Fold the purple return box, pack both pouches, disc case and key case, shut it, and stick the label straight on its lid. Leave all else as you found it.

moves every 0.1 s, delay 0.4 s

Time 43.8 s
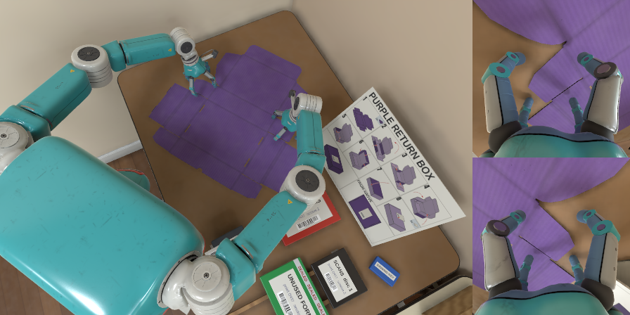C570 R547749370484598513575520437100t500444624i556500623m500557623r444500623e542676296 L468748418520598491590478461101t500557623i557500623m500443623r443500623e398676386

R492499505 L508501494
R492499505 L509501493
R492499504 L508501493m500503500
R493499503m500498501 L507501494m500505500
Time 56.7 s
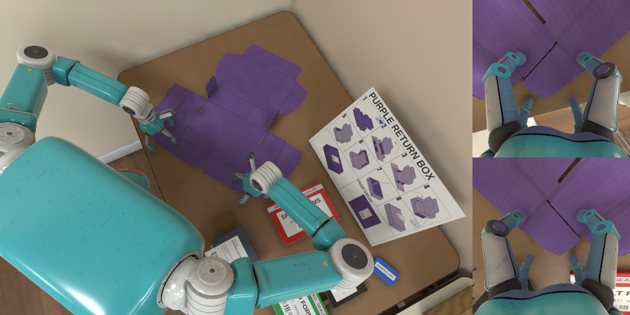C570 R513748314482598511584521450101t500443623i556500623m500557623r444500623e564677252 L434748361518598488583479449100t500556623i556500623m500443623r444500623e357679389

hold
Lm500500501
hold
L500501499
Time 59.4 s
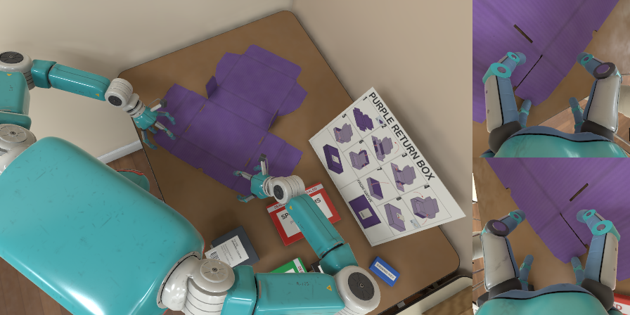C570 R512742316451582529571557458106t500443623i556500623m500562622r444500623e565676236 L436742360549582470570443457106t500557623i556500623m500437622r444500623e339679383

R497488500506499509500m500476502 L502488498494500490500m500525502
R496487501505499507500m500475502 L503487497495500492500m500526501e495503496
R494486502504500506500m500474501 L505486495496500494500m500527501
R492486503503500506500m500473501 L507486494497501495500m500528501
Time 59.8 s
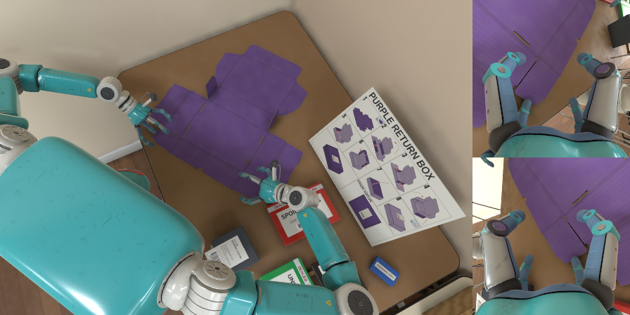C570 R515739314435565539556576467106t500443623i556500623m500563622r444500623e563679227 L433739362565565460556424466106t500557623i556500623m500438622r444500623e330680378

R490487504m500473501 L508487493
R489489504m500474501 L509489493m500527501
R490494503m500475501 L508493493m500526500
R491498503
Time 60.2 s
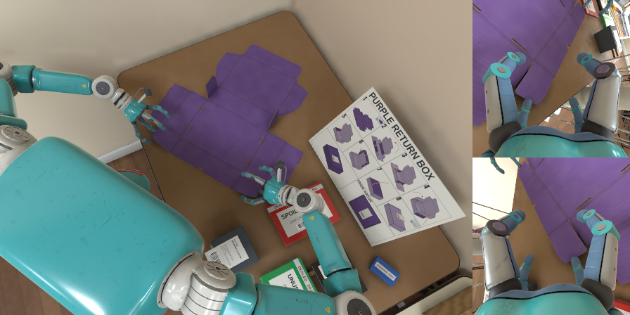C570 R516734314430558542550581470105t500443623i556500623m500562622r444500623e563679224 L432734363570558458550419470104t500557623i556500623m500439622r444500623e327679377

Rm500491502 Lm500514501
R494502501m500504503 Lm500500503
Rm500514504 Lm500489504
Rm500521504 Lm500480505
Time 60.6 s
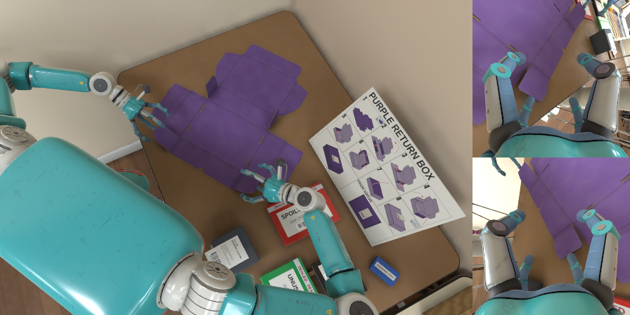C570 R515729314430557543549582471088t500443623i556500623m500544622r444500623e563676224 L433729362570558457549418470090t500557623i556500623m500453623r444500623e327677377

Rm500527503 Lm500474504
Rm500532502 L502502497499500499500m500469503
Rm500535501 Lm500465501
Rm500535499 Lm500463499
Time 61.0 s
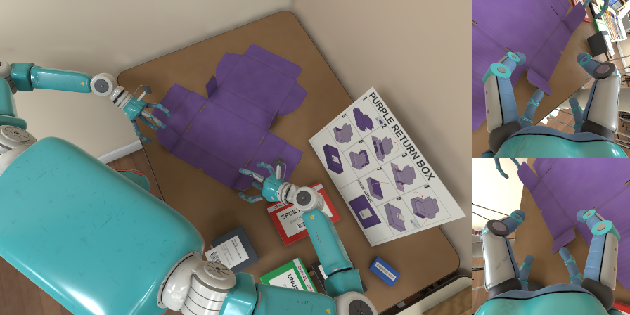C570 R514729315429555543548583472072t500443623i556500623m500529621r444500623e563678224 L434729362571556456547417471071t500557623i556500623m500473621r444500623e328678377

Rm500532497 Lm500464498
Rm500515497 Lm500476496
Rm500502500 Lm500493498
Rm500495502 Lm500502500
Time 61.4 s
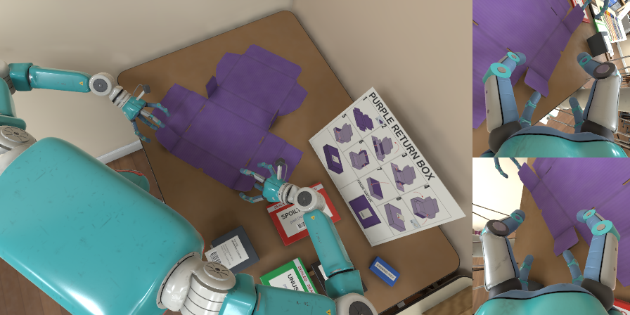C570 R515729315429556543548583472087t500443623i556500623m500543622r444500623e563677224 L434729362571556457547417471082t500557623i556500623m500461622r444500623e327678377

Rm500490503 Lm500507502
Rm500486504 Lm500511503
R500495499500500499500m500483504 L499495500501500500500m500515504
R501490498499500497500m500480504e503487501 L498490501502500502500m500518504
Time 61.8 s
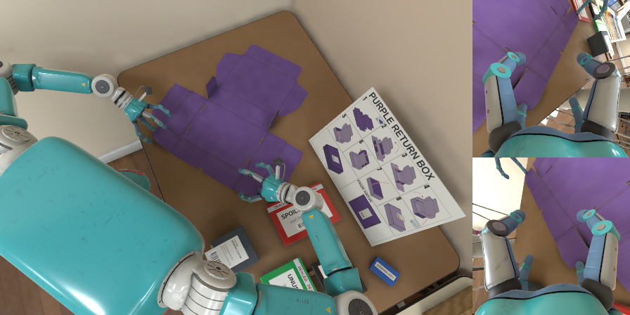C570 R513730315428555543547583472120t500443623i556500623m500576619r444500623e563678225 L435730361571555456547417471119t500557623i556500623m500424620r444500623e328679377

R503492498497500494500m500481503e505482502 L496492502503500506500m500518503
R506499496494500491500m500489501 L494499503505500510500
R507514496493500488500m500499500 L493514504507500512500m500503501
R505528497492500487500 L494528504508500513500m500499500
